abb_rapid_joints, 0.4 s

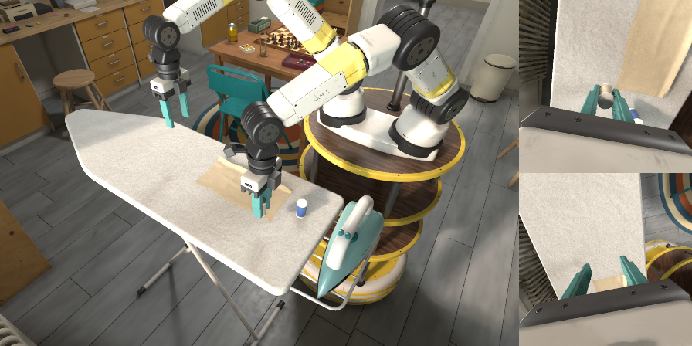R joints 60 32 42 82 -31 71 -105, 549 -492 1035, 0 0 -100, -100 -3 0, 59. L joints -23 48 6 75 -14 62 -54, 649 -108 956, 0 0 -100, -100 -3 0, 25. Camera 1131 216 1609, -61 -42 -67, -57 82 0
T_ROB_R: MoveAbsJ [60.0,32.0,41.9,82.4,-30.9,71.3,-105.1], vmax, fine, tool0;
T_ROB_R: g_MoveTo 59.5;
T_ROB_L: MoveAbsJ [-23.0,47.8,5.6,74.8,-14.1,62.4,-54.4], vmax, fine, tool0;
T_ROB_L: g_MoveTo 25.2;

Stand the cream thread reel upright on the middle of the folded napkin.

T_ROB_R: MoveAbsJ [60.0,31.9,41.9,82.5,-30.9,71.3,-105.1], vmax, fine, tool0;
T_ROB_L: MoveAbsJ [-31.4,47.8,6.3,77.3,-13.8,61.2,-45.2], vmax, fine, tool0;
T_ROB_L: g_MoveTo 20.5;
